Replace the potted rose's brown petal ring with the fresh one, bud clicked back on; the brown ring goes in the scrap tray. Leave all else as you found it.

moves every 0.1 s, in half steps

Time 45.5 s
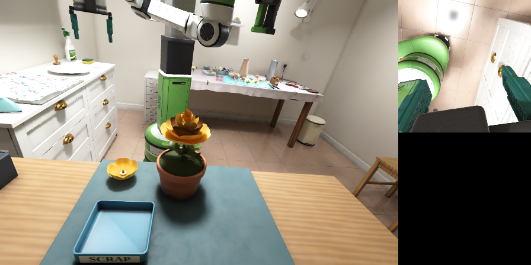C528 R409524438500600500409500458094e433487518

R500500500500500500460
R512498488500502500460e503478495
R534496467500504500460e504456487
R554496448500508500500e499454470
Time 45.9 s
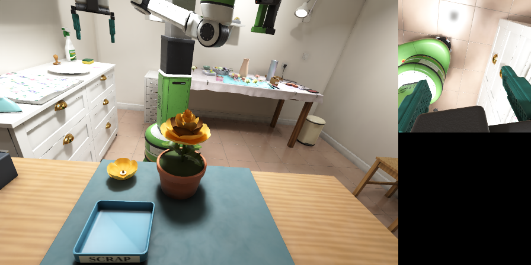C528 R413523434500600500408500460093e433482516

R565494436500512500500
R573494429500514500460
R576494426498514499463e488474438
R576496426498516499500e484488432
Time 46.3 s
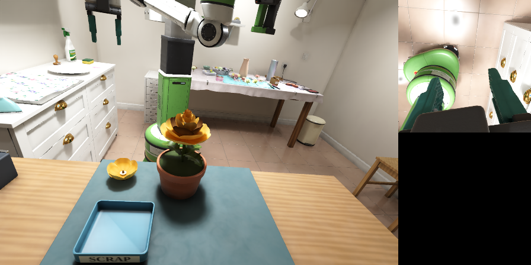C528 R429522418500600500405500470056e431475505

R574498427500518500500e485490426
R574500427501518498500e490482424
R575500428498518499500e497478420
R574502427498518499500e502476419
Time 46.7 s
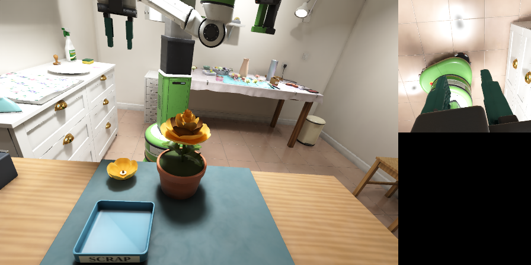C528 R445523402500600500401500483042e429472488

R574504427500518500500e502484414
R574504427500520500500e502496410
R575508428498520499500e508498410
R574512427498518499500e508514406
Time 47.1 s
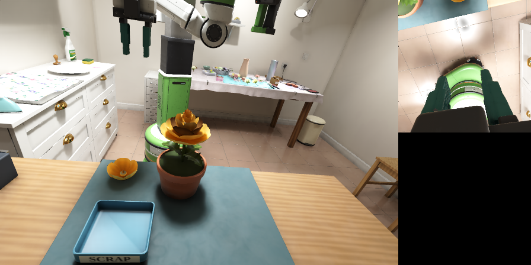C528 R459524388500600500400500496042e430469469

R573514429500518500500e510526402
R573520429500518500500e518518404
R573522429498518499500e529502409
R573524429498518499500
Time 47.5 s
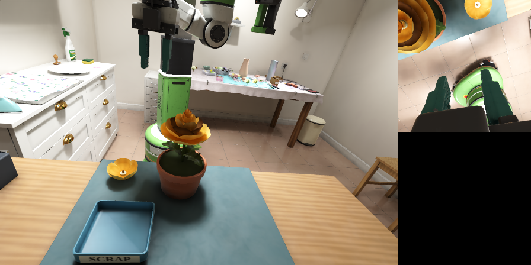C528 R477529370500600500401500511042e434472448

R572526430498516499500
R569530431498514499500
R569534431500514500500
R563534439500512500500e545516426
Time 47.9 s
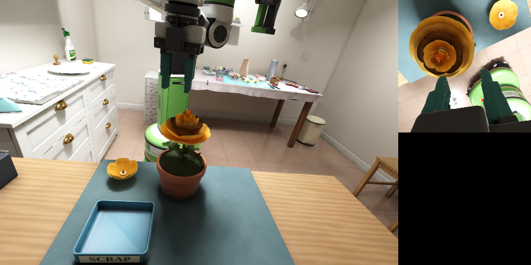C528 R492536356500600501403500522042e443476429

R551528449497508501500e538510445
R531518468497504501500e526506466
R513508486
hold
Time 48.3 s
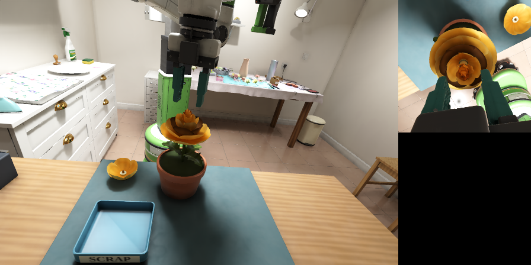C528 R498539350500600500403499525042e449477420

hold
R499502502
R501514503
R502528505
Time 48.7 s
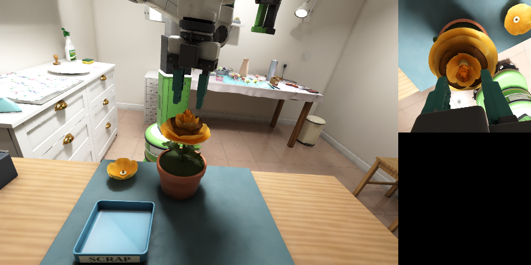C528 R498541350500600500403500525042e448478420

R503534504
R501532503
R500524500
R500516500
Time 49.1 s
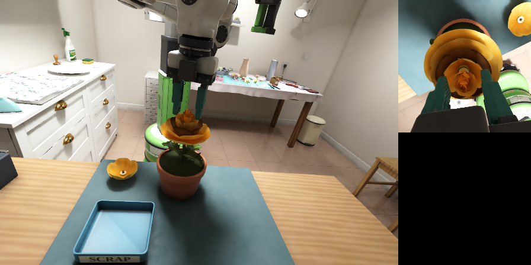C528 R498547350500600500403500525042e448482420

R500508500
hold
hold
R499498502500500500480
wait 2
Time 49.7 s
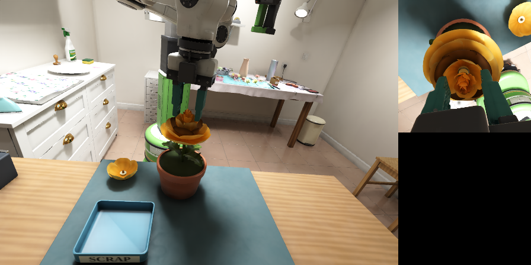C528 R498548351500600500403500525041e447482420

R500500500
hold
hold
hold
R500500500500500500494
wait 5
R500496500
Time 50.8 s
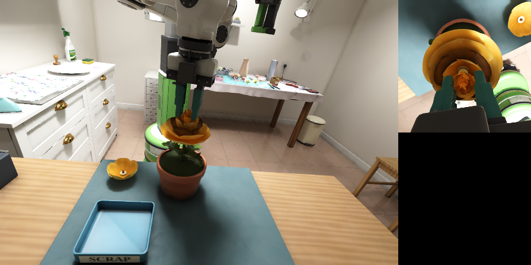C528 R498548351500600500403500525027e447482420

R500492500
R500486500
R500482500
R500476500
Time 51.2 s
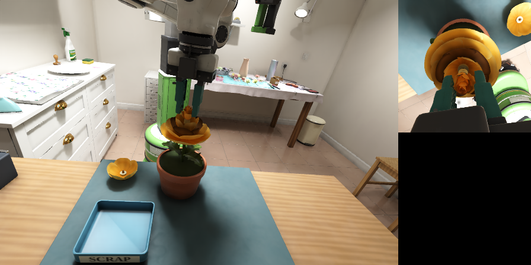C528 R498546351500600500403500525027e448481420

R502464501e504476506
R499460502e504474506
R499464502e505478504
R500478500
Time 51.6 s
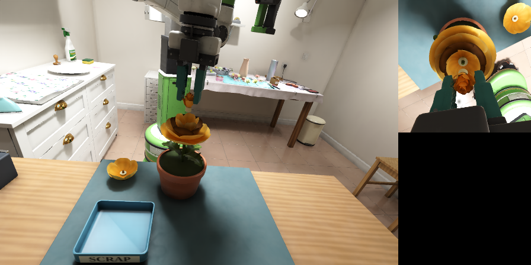C528 R498538351500600500403500525027e448477421

hold
hold
hold
R526492510
R556488523
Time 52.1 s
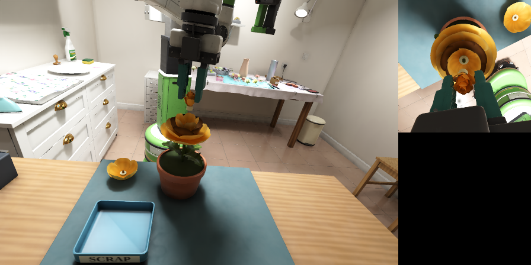C528 R499537351500600500403500525027e449476421

R576506531
R584532534e520502477
R583554536e523512471
R577566533e522524468
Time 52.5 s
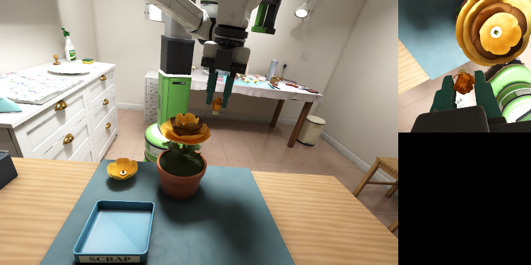C528 R515541357499600500403499525027e454476415

R569578527e524536465
R564584524e524542465
R557588524e523548467
R551590523e525552468
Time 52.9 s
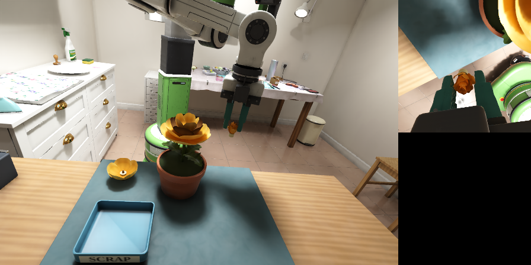C528 R530558363500600500403500525027e459485408

R546592520e527558468
R543596517e525560472
R535600515e522564477
R526598510e520566481
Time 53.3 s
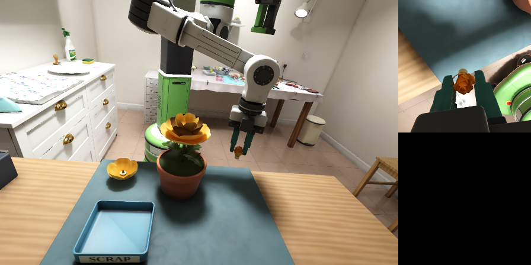C528 R540582368500600500403500525027e465498401

R513578506
R504556502
R500536500
R500520500
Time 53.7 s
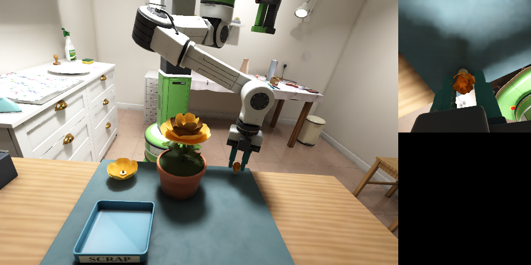C528 R542595368500600500403500525027e468508400

R500508500
R500502500
hold
hold
R500500500500500500515
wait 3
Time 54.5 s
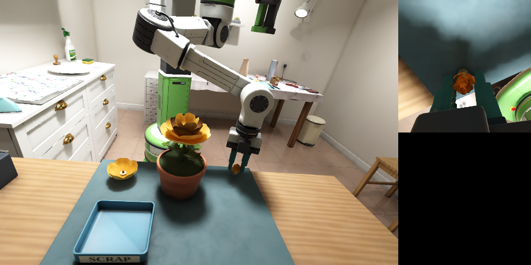C528 R542596368500600500403500525027e468508400

hold
hold
hold
hold
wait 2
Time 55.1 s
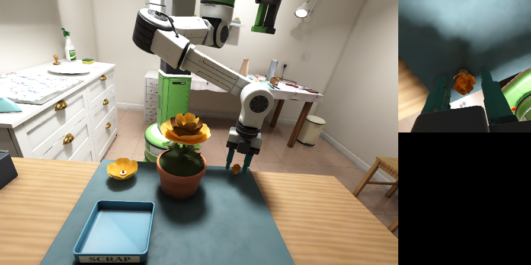C528 R542596368500600500403500525042e468509400

R500474500e495476502
R498444499500500500522e492458503
R492418498e488444507
R487402496e482436514
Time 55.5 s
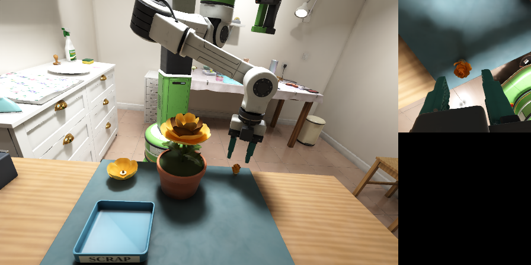C528 R542586368500600500403500525044e466501400

R478396489e480432519
R471400490501500498500e473438527
R462398486e474438530
R453404482e475442532
